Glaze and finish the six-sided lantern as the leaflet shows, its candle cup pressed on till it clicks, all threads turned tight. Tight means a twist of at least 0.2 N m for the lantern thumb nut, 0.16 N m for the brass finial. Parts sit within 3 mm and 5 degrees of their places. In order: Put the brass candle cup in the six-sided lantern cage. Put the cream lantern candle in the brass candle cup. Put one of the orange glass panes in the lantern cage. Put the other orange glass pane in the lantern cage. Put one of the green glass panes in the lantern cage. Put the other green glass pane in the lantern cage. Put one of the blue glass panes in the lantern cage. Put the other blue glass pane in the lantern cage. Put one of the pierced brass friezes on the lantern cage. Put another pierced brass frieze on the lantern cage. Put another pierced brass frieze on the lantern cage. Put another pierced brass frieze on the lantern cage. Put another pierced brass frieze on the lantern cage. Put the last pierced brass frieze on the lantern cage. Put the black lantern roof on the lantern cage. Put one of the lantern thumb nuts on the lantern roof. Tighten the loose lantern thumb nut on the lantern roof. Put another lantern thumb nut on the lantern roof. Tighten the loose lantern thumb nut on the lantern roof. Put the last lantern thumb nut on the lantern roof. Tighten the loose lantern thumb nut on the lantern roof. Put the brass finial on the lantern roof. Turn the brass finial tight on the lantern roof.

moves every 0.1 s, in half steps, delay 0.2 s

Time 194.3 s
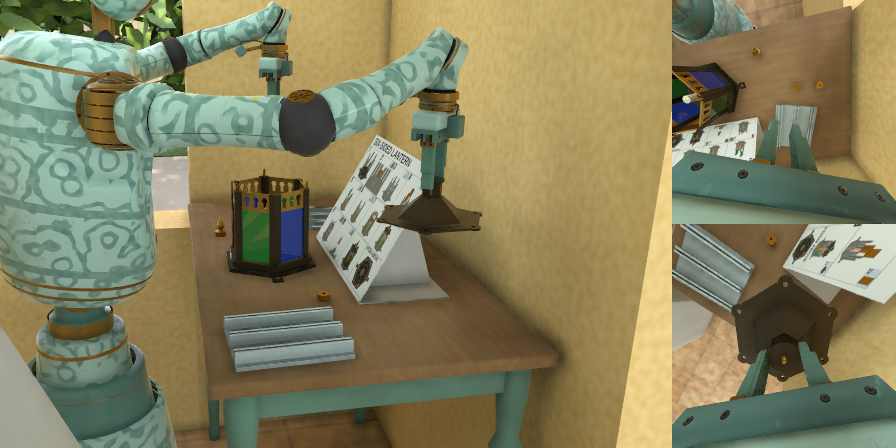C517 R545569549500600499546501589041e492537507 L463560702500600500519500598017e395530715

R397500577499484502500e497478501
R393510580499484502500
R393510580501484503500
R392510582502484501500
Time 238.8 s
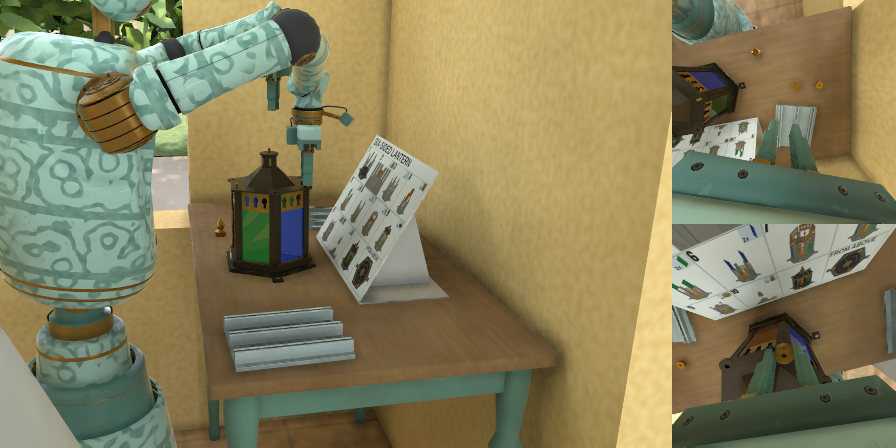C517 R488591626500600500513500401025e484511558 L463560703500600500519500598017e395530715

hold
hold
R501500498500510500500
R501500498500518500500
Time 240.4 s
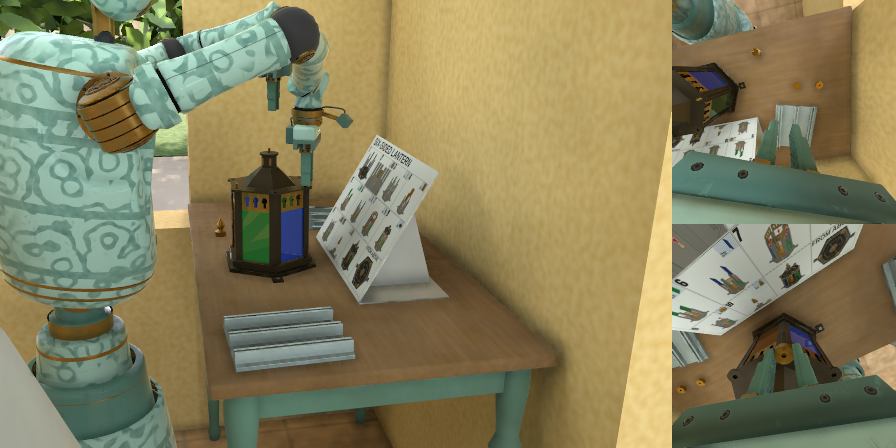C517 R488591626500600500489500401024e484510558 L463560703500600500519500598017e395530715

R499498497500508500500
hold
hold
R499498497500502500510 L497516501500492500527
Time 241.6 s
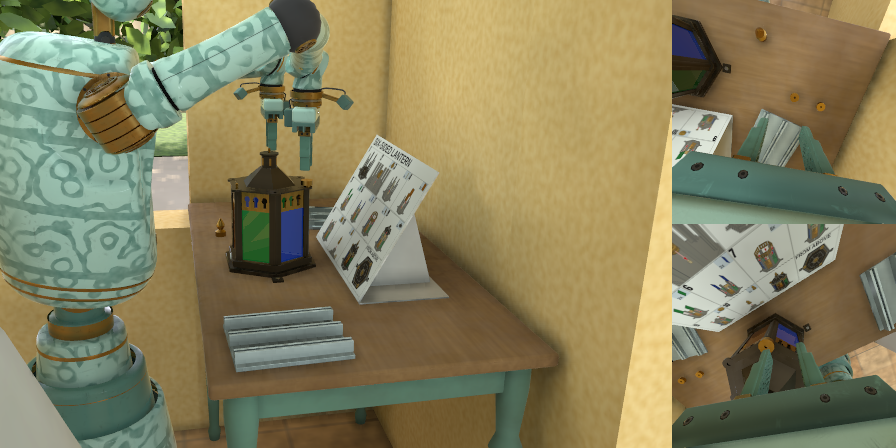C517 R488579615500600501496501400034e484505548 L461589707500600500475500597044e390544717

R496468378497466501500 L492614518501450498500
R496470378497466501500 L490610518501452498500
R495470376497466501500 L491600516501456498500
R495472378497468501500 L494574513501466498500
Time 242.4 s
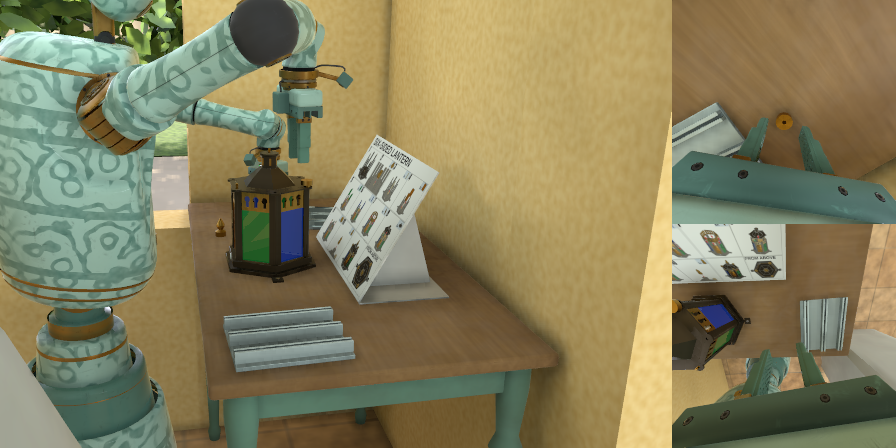C517 R487565565501600501544501410034e478507496 L458629714500600500425500566044e387560716

R497488446495486502500 L500500500500500500500
R499494473495492502500
hold
hold
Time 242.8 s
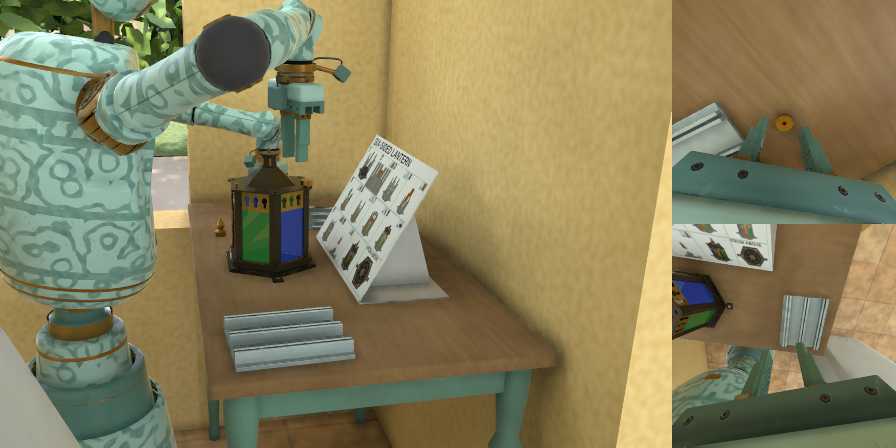C517 R486562550500600500556500417034e470514480 L458629714501600500425501566044e387561715

hold
L499510502500494500500
L498524504500490500500
L499532502
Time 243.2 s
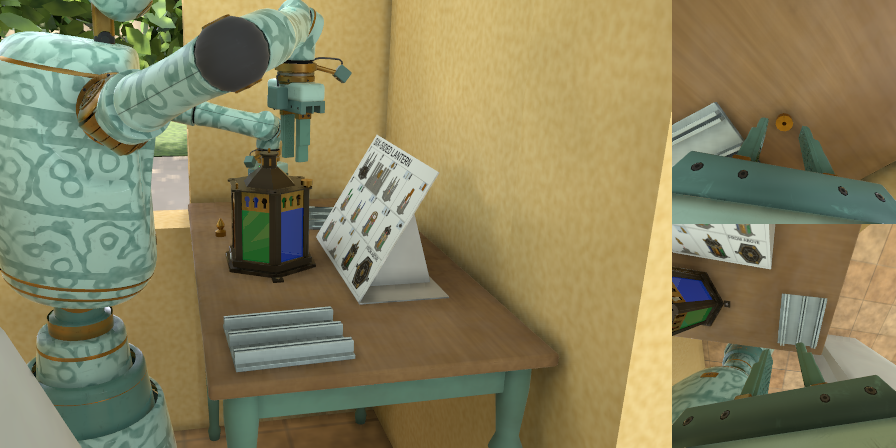C517 R486562549499600499557500418034e470514480 L459629714501600500424501565044e387561715

L500530500e506506496
L500522500
L499510502
L498504499
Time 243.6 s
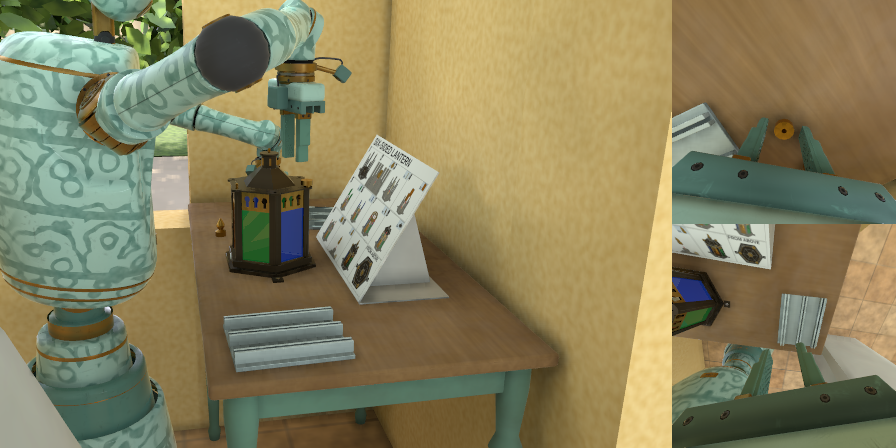C517 R486562549500600499557500418034e470514480 L459636714500600500422500562044e388563715

hold
hold
L500498500500500500460
L500498500500500500460
L500500500500500500460
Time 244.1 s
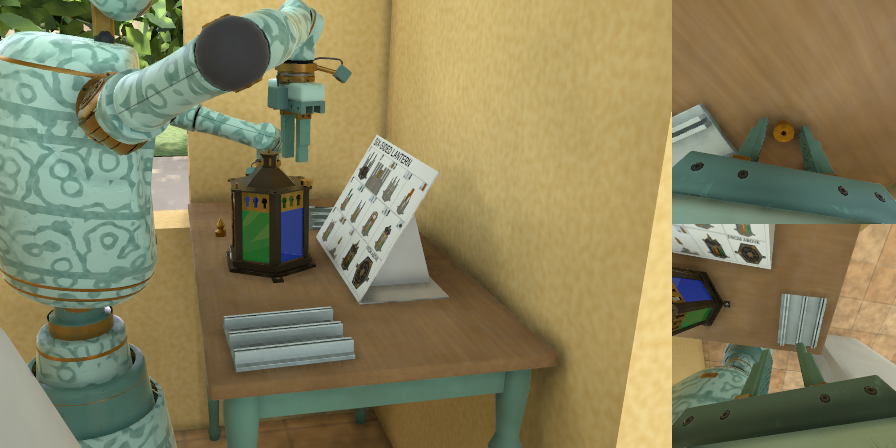C517 R486562549499600499557500418034e470513480 L459637715500600500422501562044e388563714

L498500499500500500490
L498500499500500500490
L500500500500500500490
hold
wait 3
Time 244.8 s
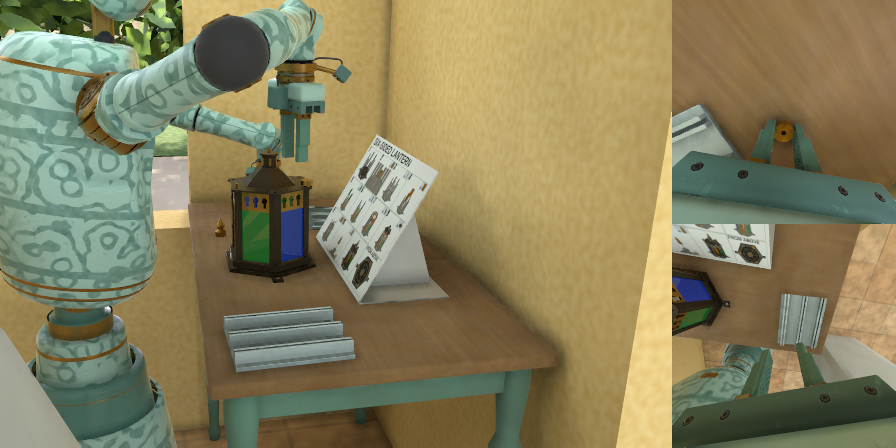C517 R486562549499600499557500418034e470513480 L459637715500600500422500562024e388563714

L498482499
L500462496500496500500
L502434481500484500500
L502418460500472500500
L504414436500456500500
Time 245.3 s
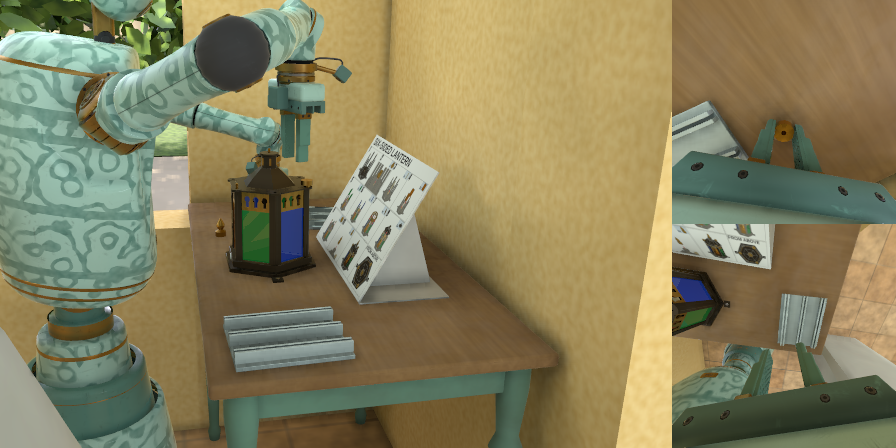C517 R486562549499600499557500418034e470514480 L459632714500600500420500560024e387562715

L505418419499444502500
L504420410499438502500
L505422408499436502500
L505424408499436502500
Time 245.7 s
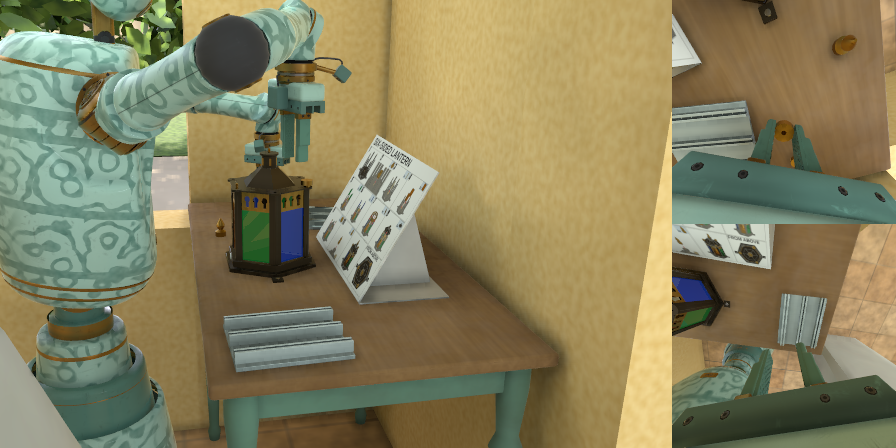C517 R486562549499600499557500418034e470513480 L460614700501600500405501530024e388554717

L505422408499436502500
L505422408499436502500
L505422408499436502500
L505422408499436502500
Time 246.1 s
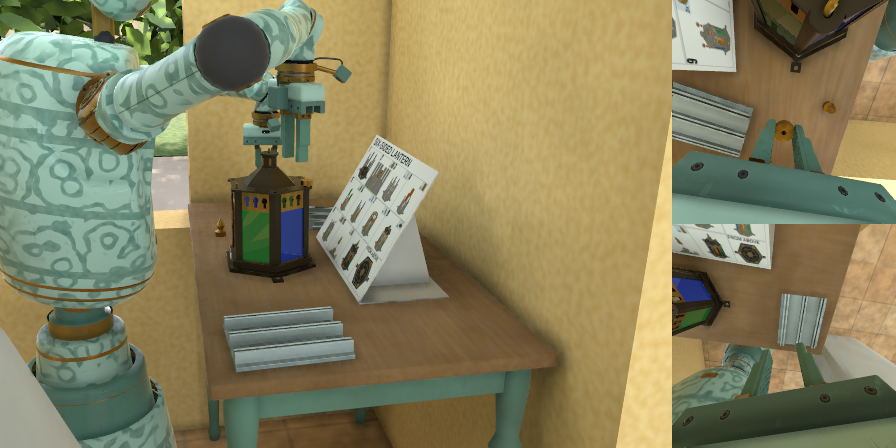C517 R486562549499600499557500418034e470513480 L461598681501600500401501484024e395545716

L506424411500436500500
L504434417500440500500
L503450429499446502500
L503476453497458501500
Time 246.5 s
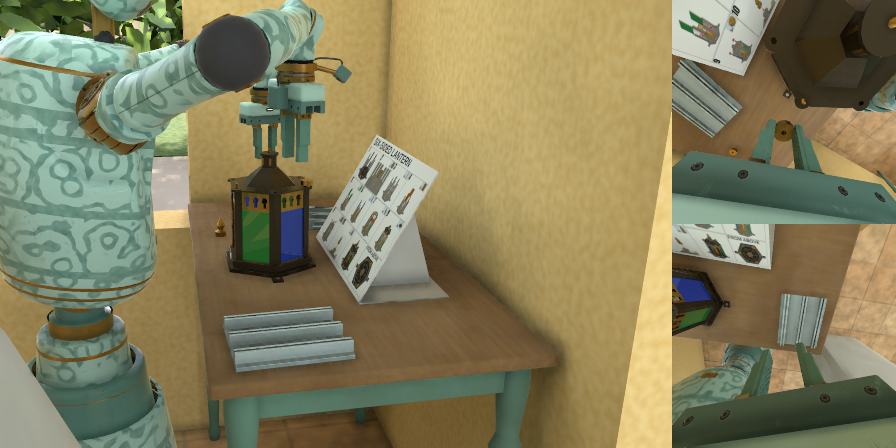C517 R486562549499600499557500418034e470513480 L462582662501600501419501442024e406531710

L502498475498472499500
L500506491498486499500
L499502497500496500500
hold
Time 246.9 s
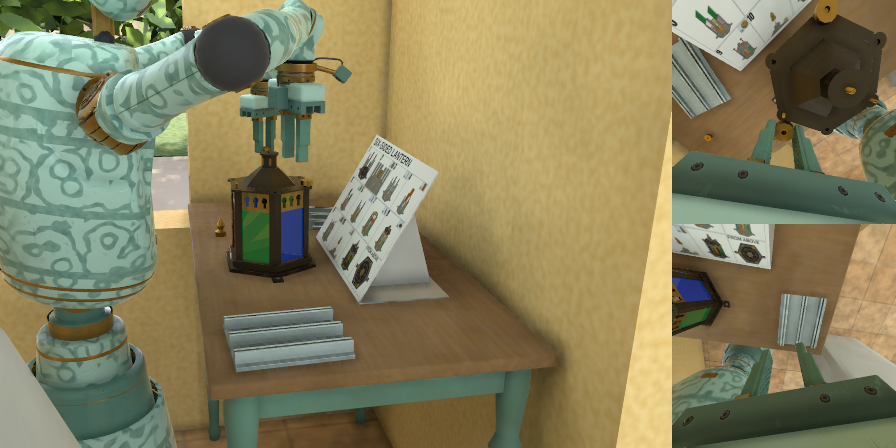C517 R486562549499600499557500418034e470513480 L462578653501600500437500422024e411523705

hold
L497514501
L497530501
L497538501499500497500
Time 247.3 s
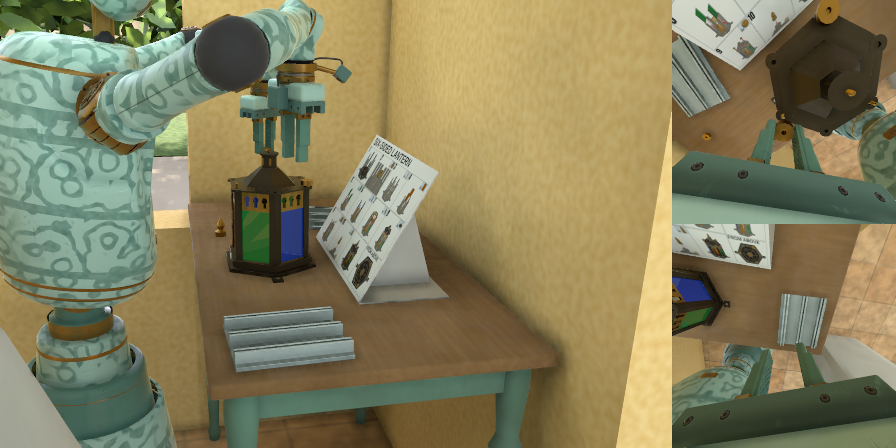C517 R486562549499600499557500418034e470513480 L462579653500600500438500422024e411523705

L498532499
L498520499
hold
hold
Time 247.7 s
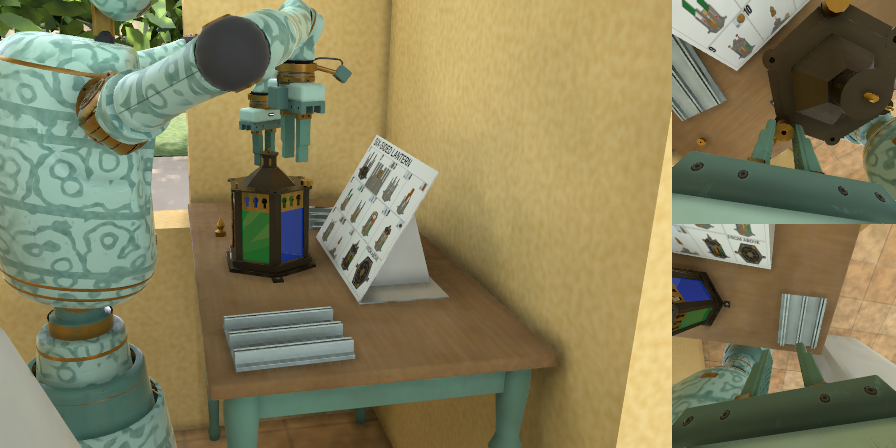C517 R486562549499600499557500418034e470514480 L462586653501600500438500421024e411528706

hold
L500500500500484500500
L500502500500452500500
L498504499500430500500
L498504499500422500500
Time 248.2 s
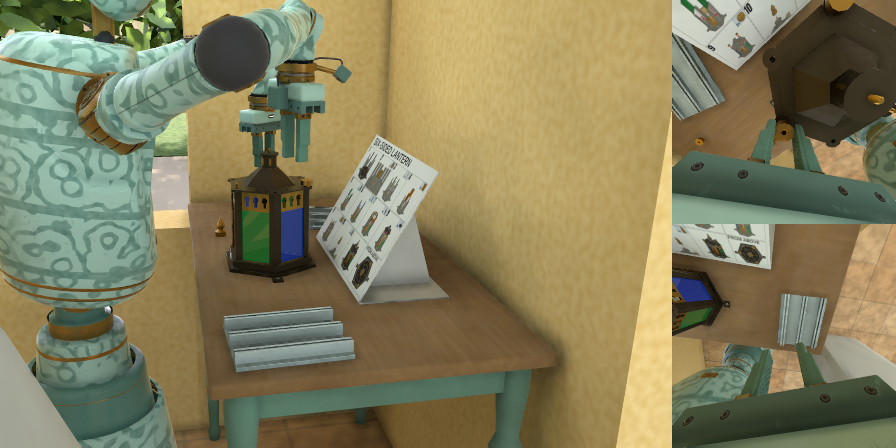C517 R486562549499600499557500418034e470514480 L462587653501600500442500419024e412528706

L498504499499422502500
L498504499499422502500
L496504498499422502500
L497502497500422500500
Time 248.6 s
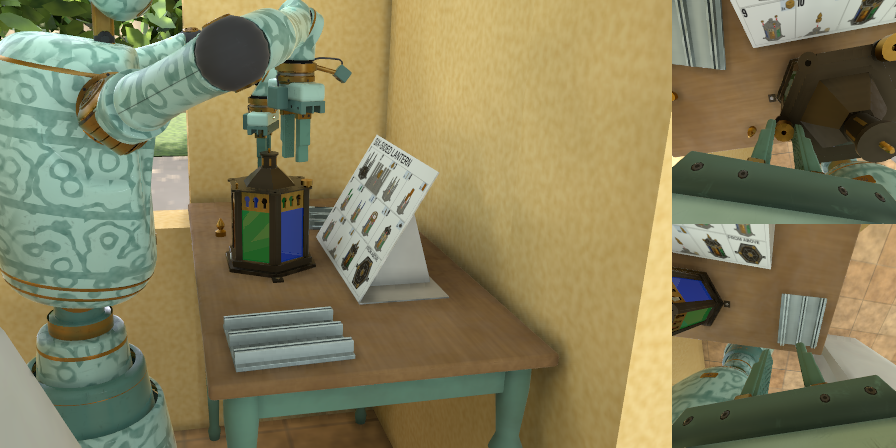C517 R486562549499600499557500418034e470513480 L462587654502600500492500400024e411523705

L497500497498422499500
L497502497498422499500
L497504497497422501500
L497504497499422502500
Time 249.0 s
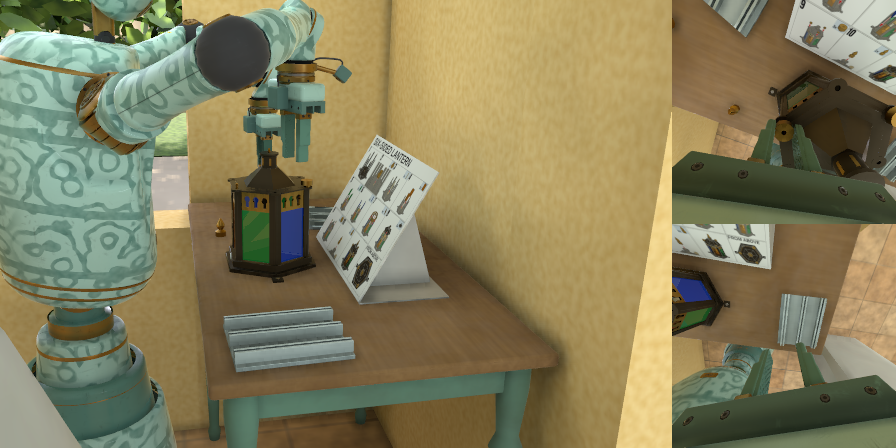C517 R486562549499600499557500418034e470513480 L462588654502600500548499412024e411518704

L497502497499464502500
L497500497500538500500
L497502497500590500500
L497502497498612499500
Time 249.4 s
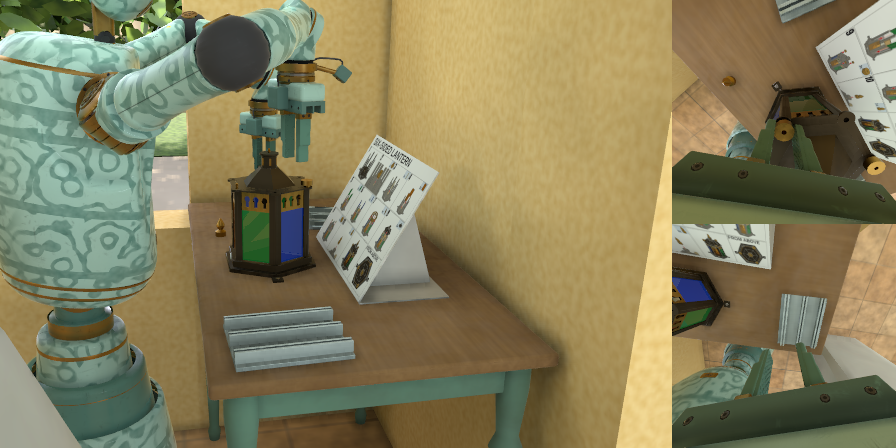C517 R486562549499600499557500418034e470513480 L462589654501600500582499443024e412514702

L499502497498614499500
L499504497500616500500
L499504497500616500500
L499502497500616500500
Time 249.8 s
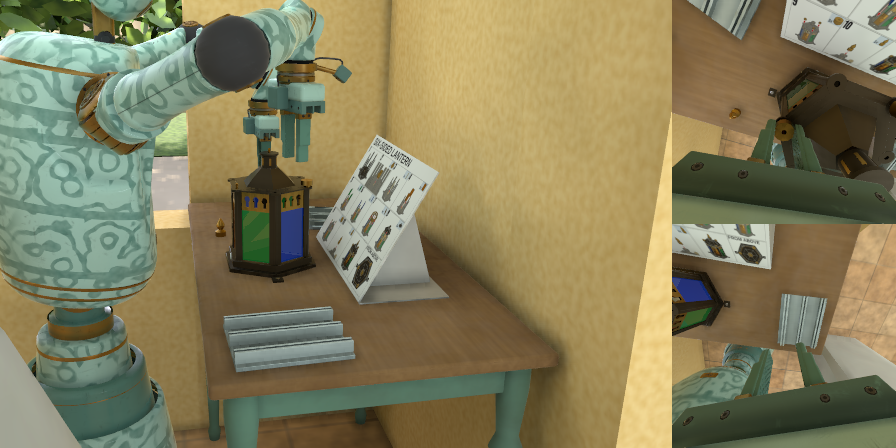C517 R486562549499600499557500418034e470514480 L462589654501600500525500403024e412521704

L499502497500614500500
L499504497500616500500
L499502497500616500500
L499502497500616500500
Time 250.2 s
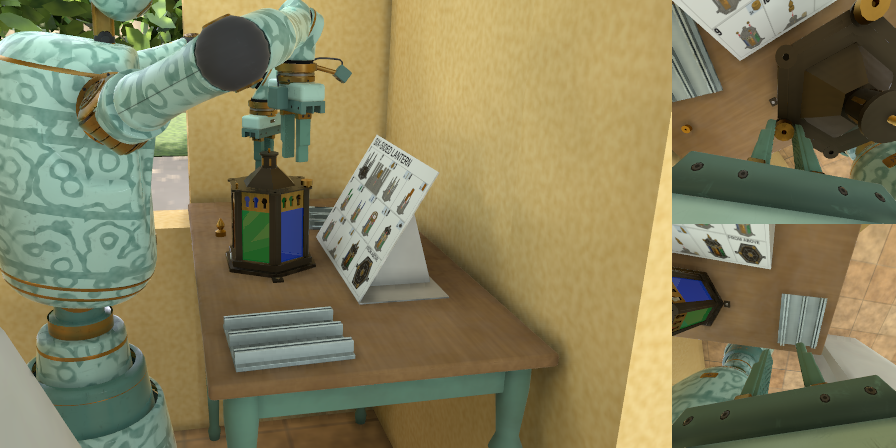C517 R486562549499600499557500418034e470514480 L462589654501600500445501417024e412528706

L499504497501616498500
L499504497501614498500
L499502497500616500500
L500502496500616500500
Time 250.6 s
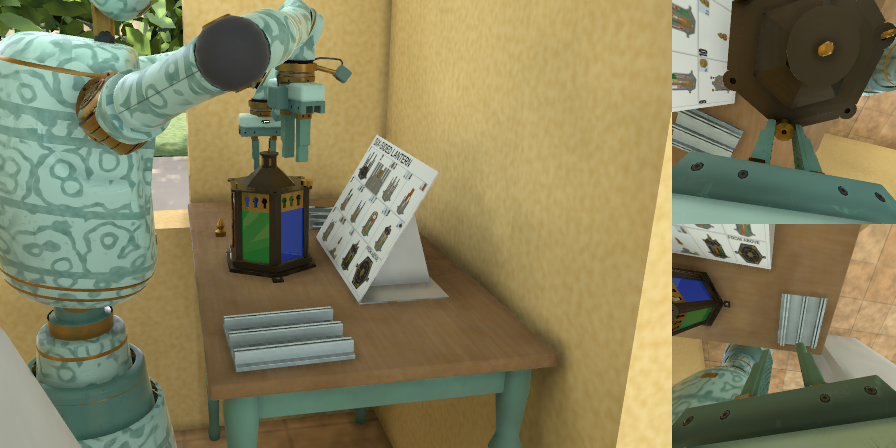C517 R486562549499600499557500418034e470514480 L462589654501600500401501484024e412535707

L500504496500616500500
L499504497500616500500
L499502497498614499500
L499502497500614500500
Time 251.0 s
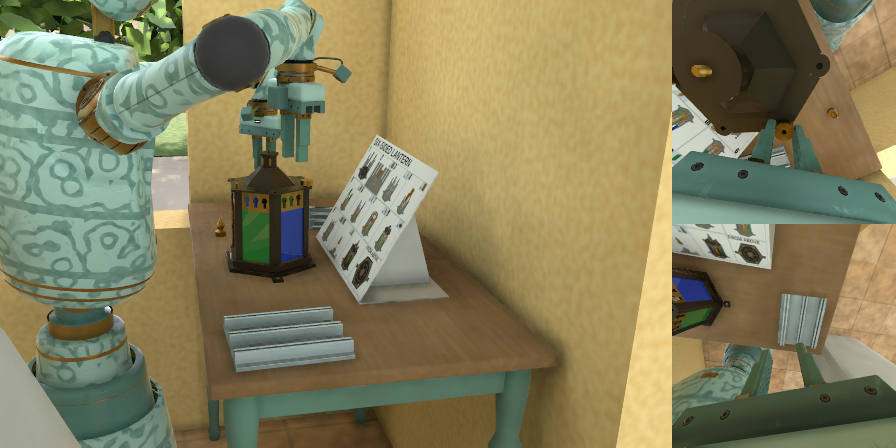C517 R486562549499600499557500418034e470514480 L462589654501600500422501562024e413542707

L499504497501616498500
L499504497500616500500
L499502497500614500500
L499502497500616500500
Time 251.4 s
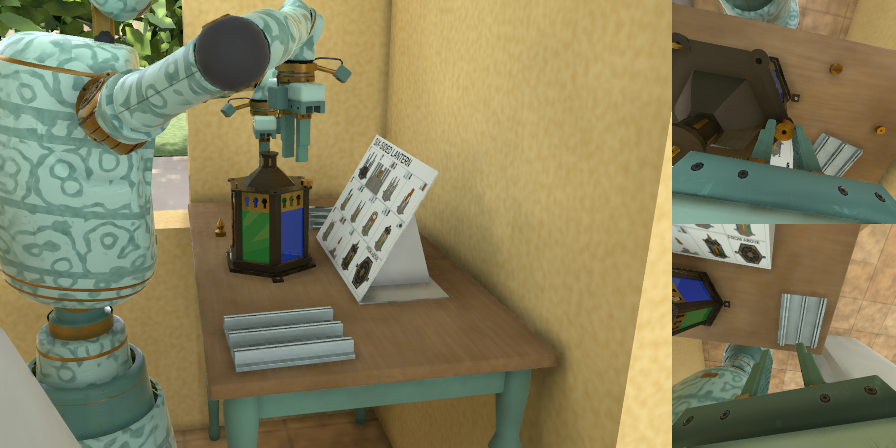C517 R486562549499600499557500418034e470514480 L462590654501600500492500600024e413548706

L499504497500616500500
L499504497500616500500
L499504497500590500500
L499504497501546498500
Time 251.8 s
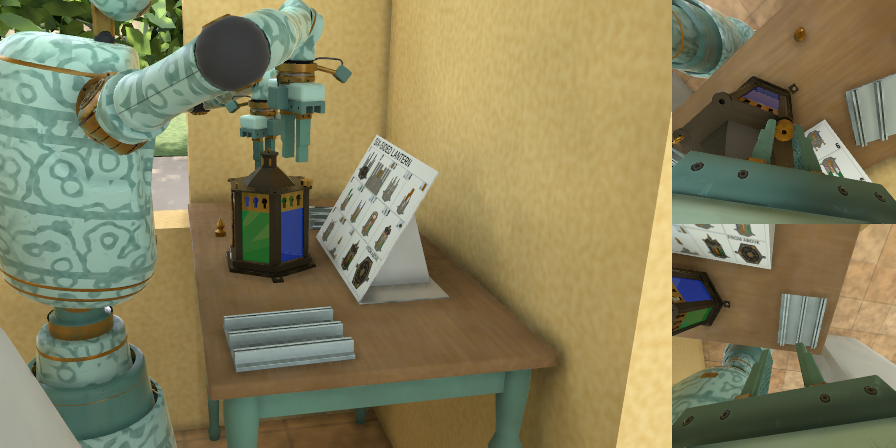C517 R486562549499600499557500418034e470514480 L462590654501600500568499573024e414555704

hold
hold
L501498498498452499510
L501498498498402499509
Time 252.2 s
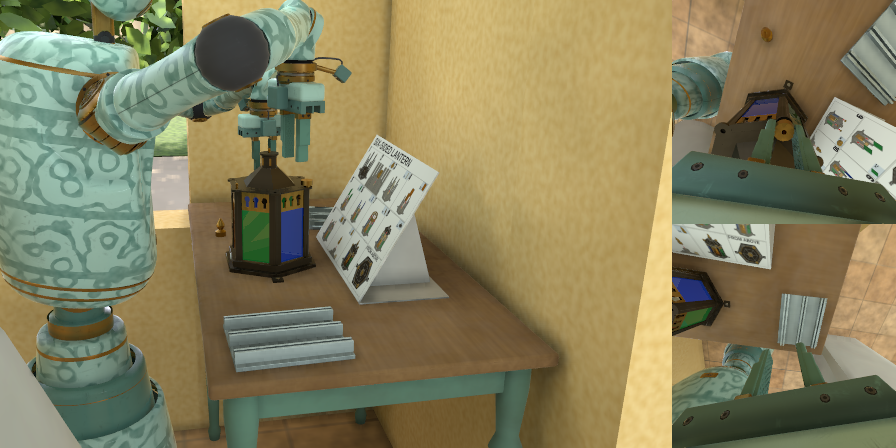C517 R486562549499600499557500418034e470513480 L462590654501600500591499540024e414559703

L501498498498382499500
L498498499498378499500
L497498501500378500500e497466507
L499498502499378502500
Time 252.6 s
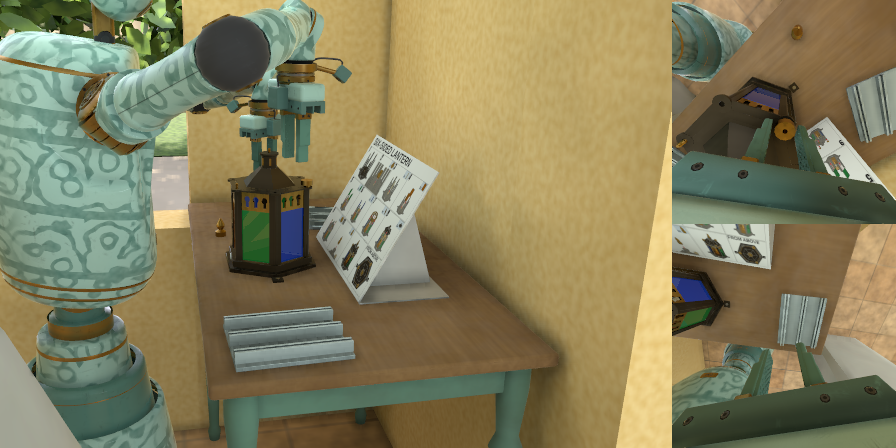C517 R486562549499600499557500418034e470514480 L462590653501600500556500583033e414553705

L500498500497380501500
L500498500498378499500
L498500499500380500500
L498500499499380502500
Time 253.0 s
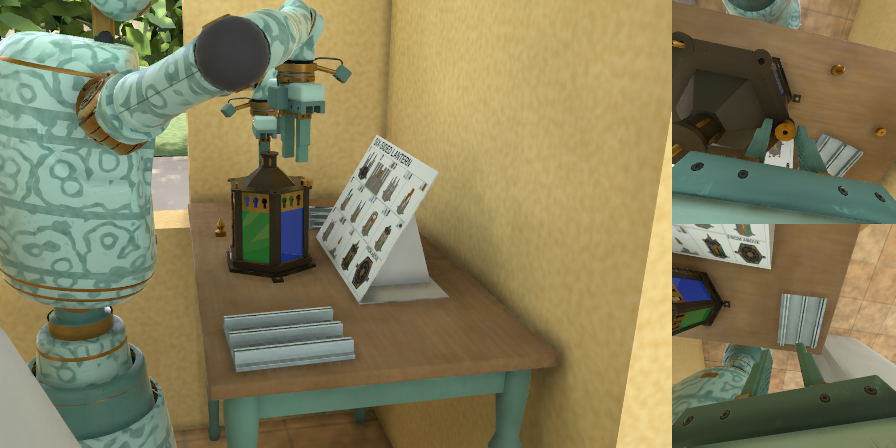C517 R486562549499600499557500418034e470514480 L462589653501600499470501595033e413545707

L498498499499378502500
L500498500500378500500
L498498499498378499500
L498498499497378501500
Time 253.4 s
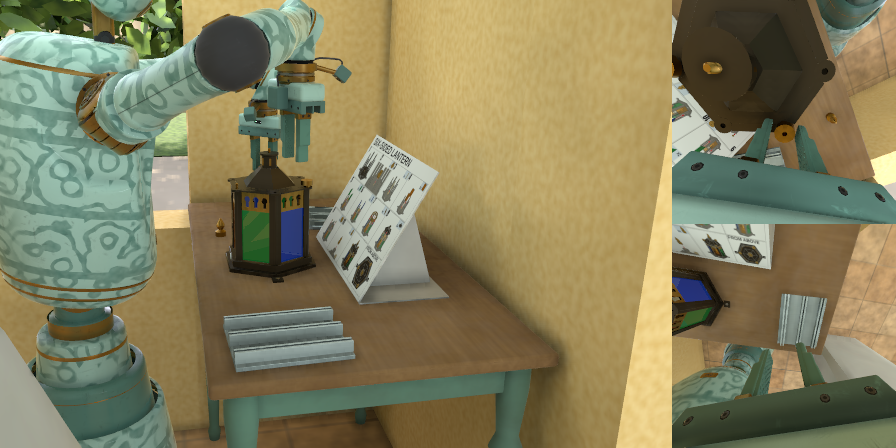C517 R486562549499600499557500418034e470514480 L462590653501600500407501536033e412537707

L498498499499380502500
L500500500499378502500
L500500500499378502500
L498498499499378502500
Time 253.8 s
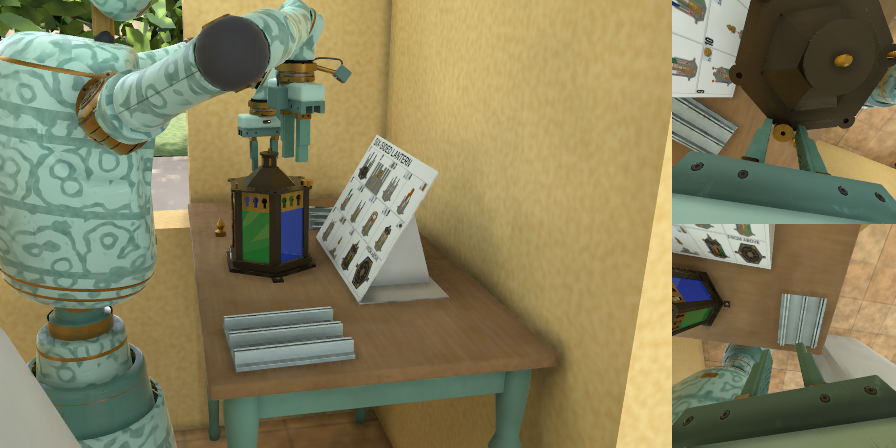C517 R486562549499600499557500418034e470514480 L462589653502600500413501450033e412529706

L498498499500378500500
L498498499500378500500
L498498499498380499500
L500498500498378499500
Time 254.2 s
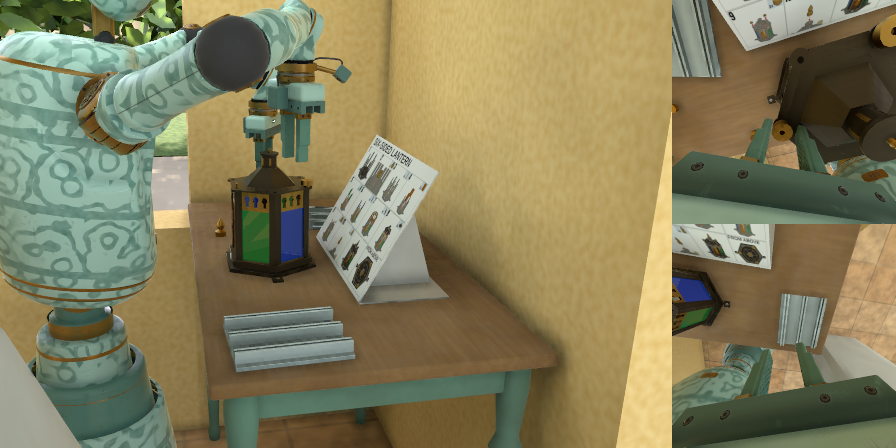C517 R486562549499600499557500418034e470514480 L462590653501600500485500401033e412521704

L499500502499378502500
L498500499499386502500
L498498499500428500500
L498498499500474500500
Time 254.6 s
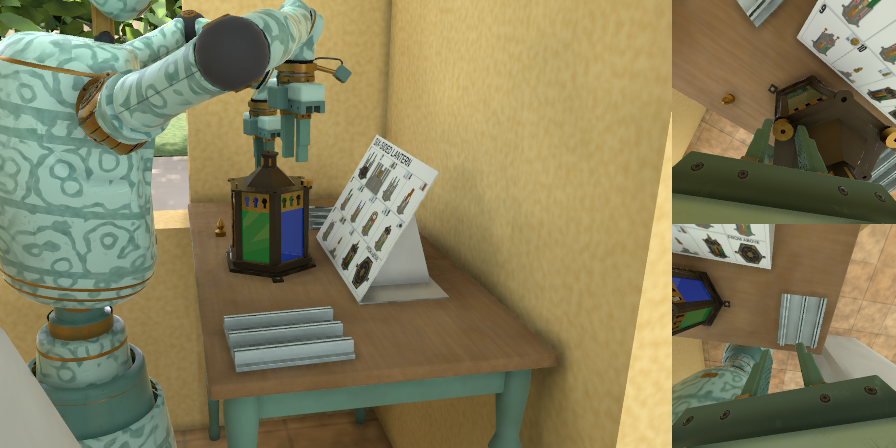C517 R486562549499600499557500418034e470513480 L462590653502600500568499426033e412512701

hold
hold
L500500500500550500467
L500500500500600500500
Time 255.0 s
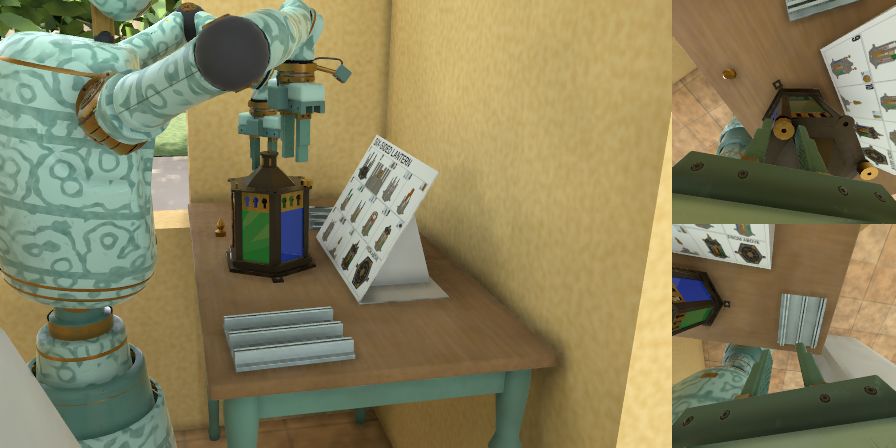C517 R486562549499600499557500418034e470514480 L462589653501600500588499452033e412509699

L500498500501622498500
L503498499499622497500
L503498499499622497500
L503498497499624497500
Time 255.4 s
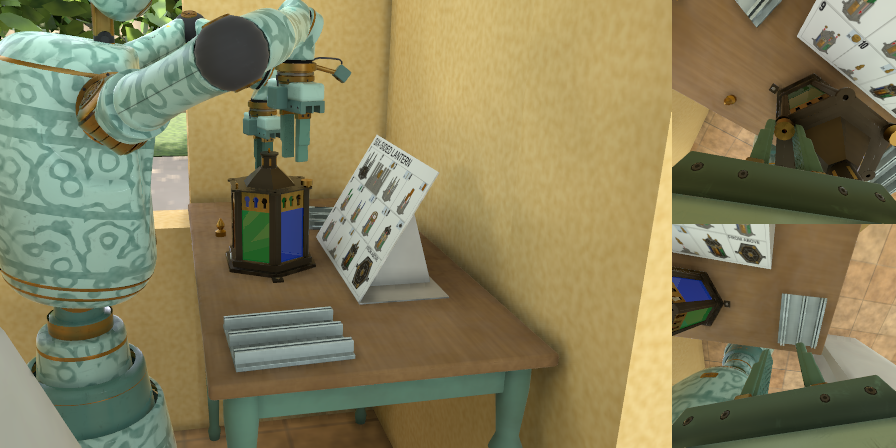C517 R486562549499600499557500418034e470514480 L462590654501600500548499412026e412515702

L503498497499622497500
L504498495499624497500
L502498495499624497500
L502498495499622497500
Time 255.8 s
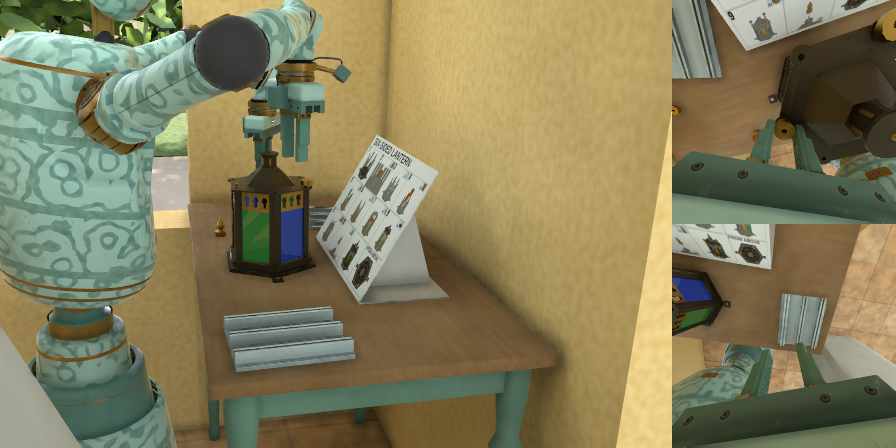C517 R486561549500600499557500418034e470514480 L462590654501600500461500408026e412523705

L503498493499624497500
L501498492499622497500
L501498492499624497500
L500498491499622497500e504546502
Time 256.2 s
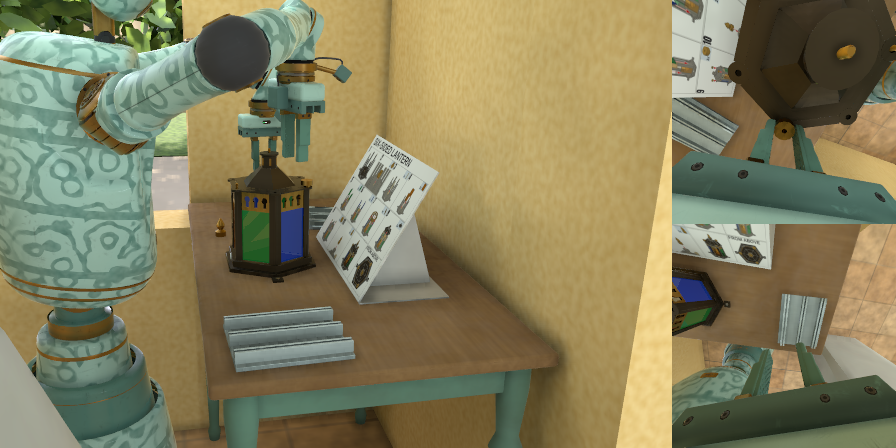C517 R486562549499600499557500418034e470514480 L462590654501600500404501473026e412531707

L500498491499622497500
L499498493498624499500
L497498492498624499500
L497498492498624499500
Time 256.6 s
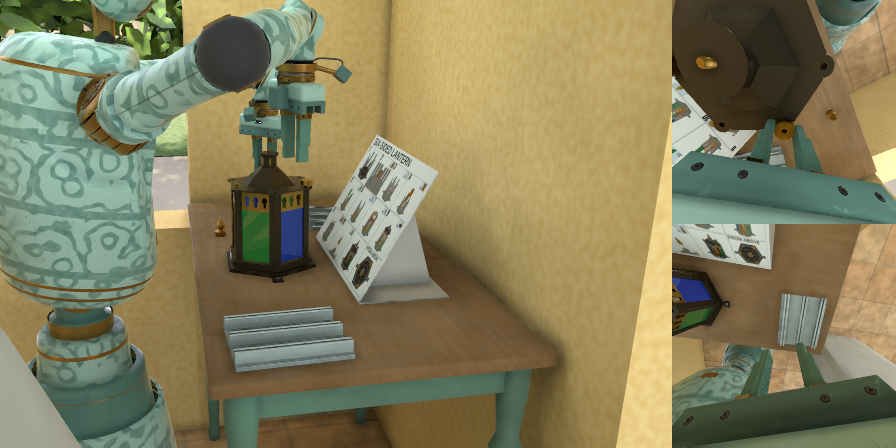C517 R486562549499600499557500418034e470514480 L463590654501600500419501558026e413539707

L496498494498624499500
L496498494498624499500
L495498496500624500500
L497498497500622500500e502546490
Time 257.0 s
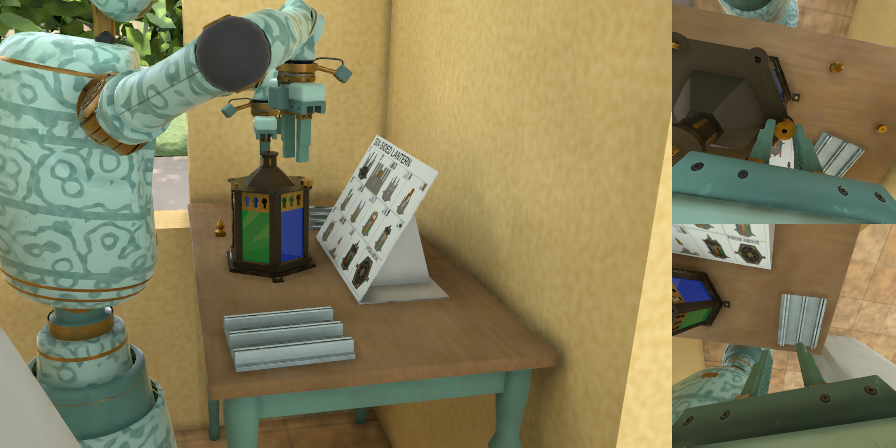C517 R486562549499600499557500418034e470514480 L463590654501600500494500600026e413547706

L496498498501624498500
L498498499501614498500
L498498499500570500500
L498498499500526500500
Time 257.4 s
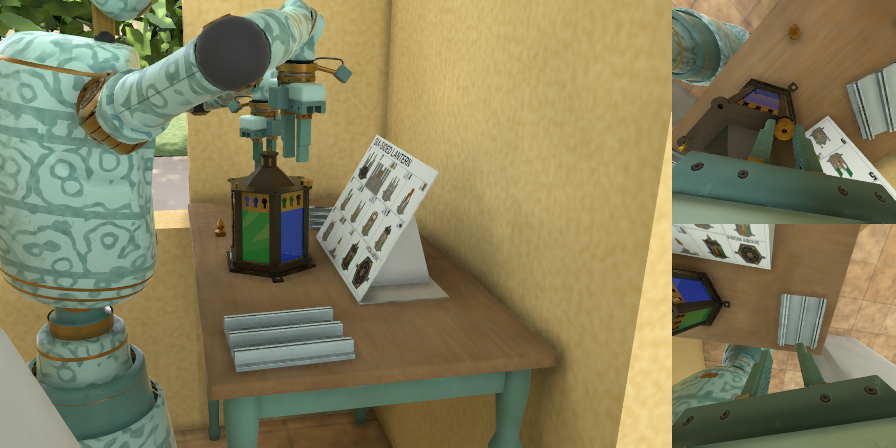C517 R486562549499600499557500418034e470513480 L462590653501600500575499566026e414556704

hold
hold
L497498501500450500510
L497498501500400500507
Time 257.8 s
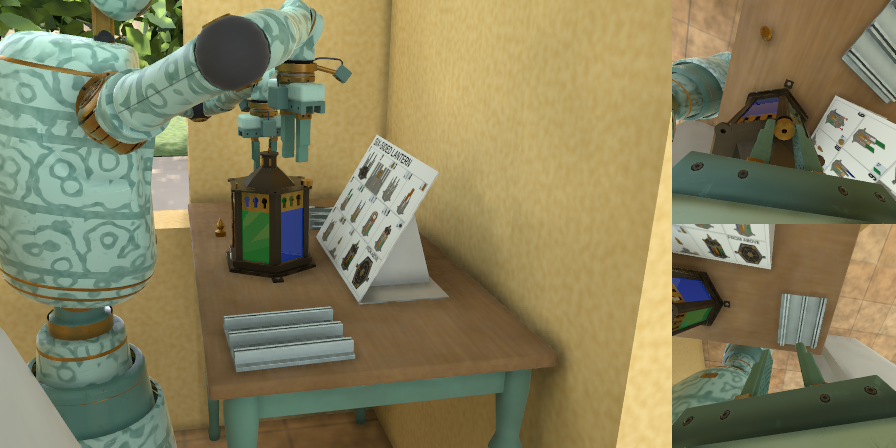C517 R486562549499600499557500418034e470513480 L462590653501600499592499539026e414559703

L499498502498378499500e494464513
L500498500498378499500
L498498499497380501500
L497498501499380502500
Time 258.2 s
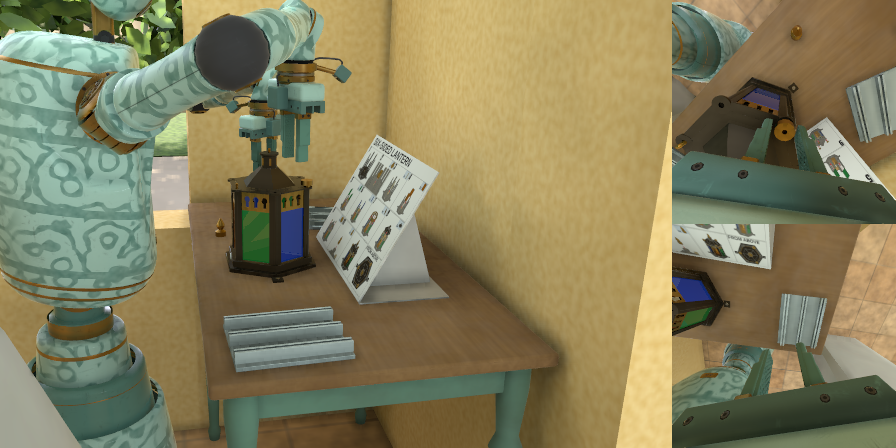C517 R486562549499600499557500418034e470513480 L462590653502600500556499583033e413553705

L497500501499378502500
L500498500500378500500e499468502
L500498500500378500500
L498498499498380499500
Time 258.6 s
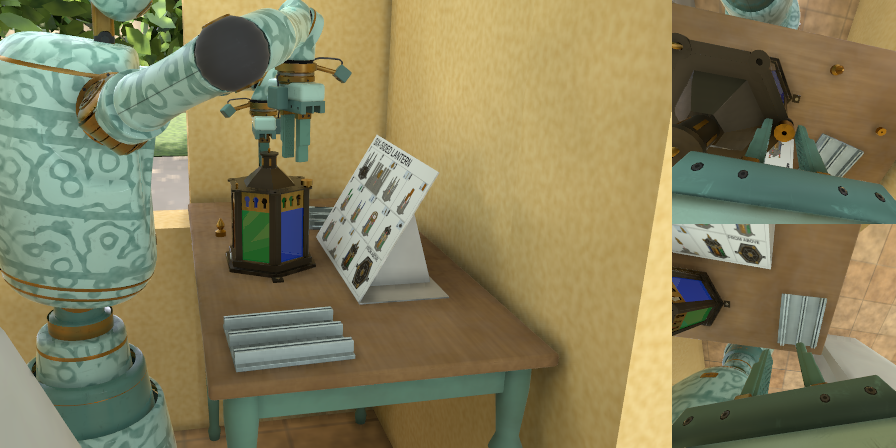C517 R486562549499600499557500418034e470514480 L462590654501600499471501596033e413544707

L498498499497378501500
L498498499499378502500
L500500500499378502500
L500500500500378500500
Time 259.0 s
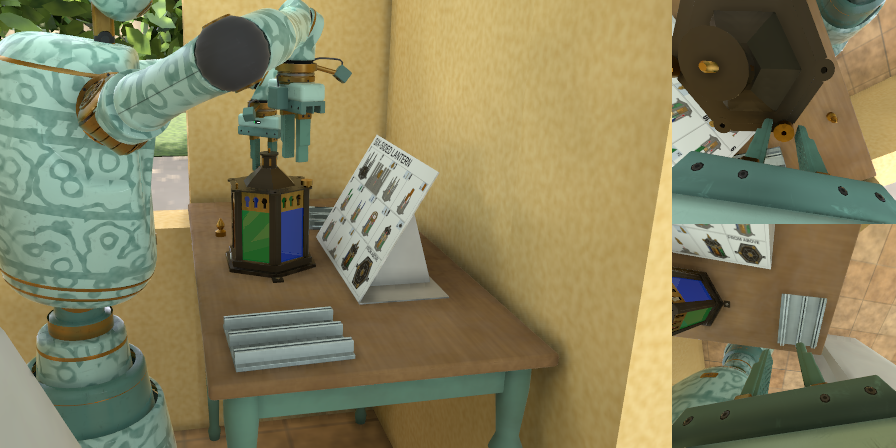C517 R486562549499600499557500418034e470514480 L462590653502600499407502537033e412537707

L498498499500378500500
L498498499499380502500
L498498499497380501500
L498498499497380501500
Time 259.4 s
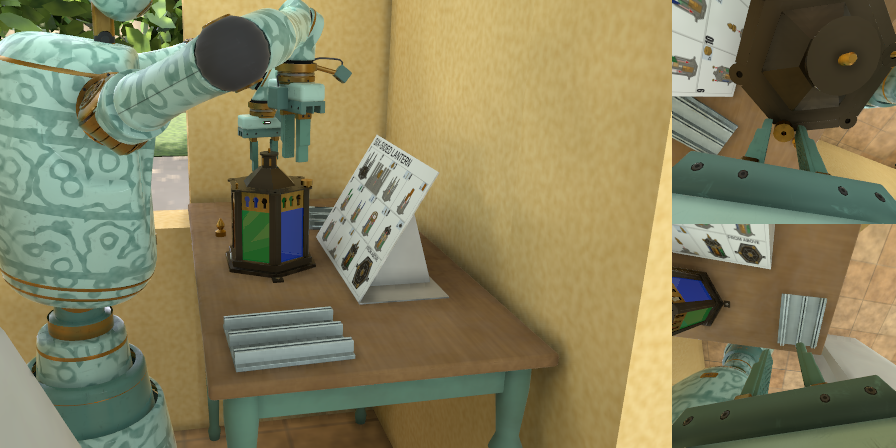C517 R486562549499600499557500418034e470514480 L462590654502600500413502450033e412529706

L498498499500378500500
L500500500500378500500
L500500500499378502500
L498498499497380501500
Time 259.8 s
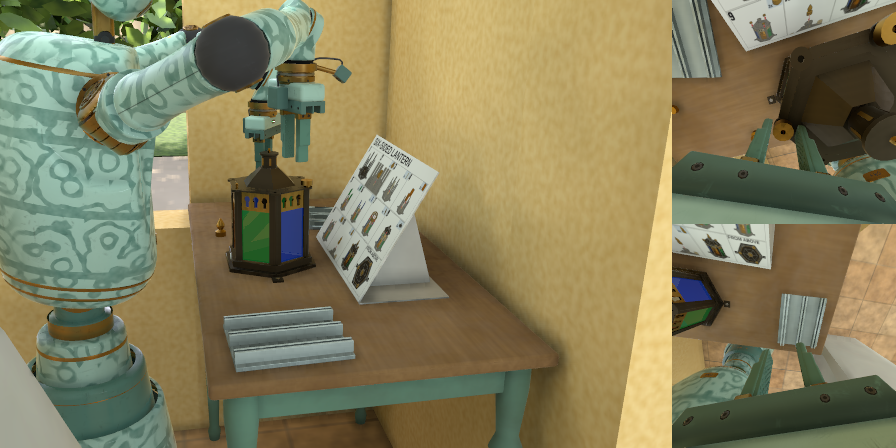C517 R486562549499600499557500418034e470514480 L462590653502600500484500401033e412521704

L498498499500378500500
L498498499500386500500
L498498499500428500500
hold
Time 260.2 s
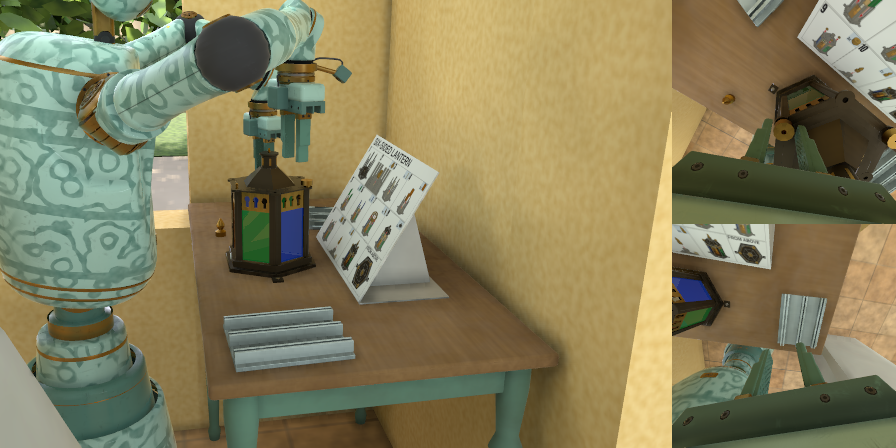C517 R486562549499600499557500418034e470514480 L462590654502600500568499427033e412513701

hold
hold
L500500500500550500467
L500500500500600500500
